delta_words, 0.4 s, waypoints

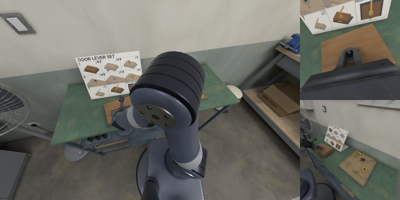R -182 568 329, -25 68 69, 94 0 35, 22. Camera 1442, 0 82 57, 100 0 0

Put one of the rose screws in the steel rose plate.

R right 0 tipaway 0 open 14
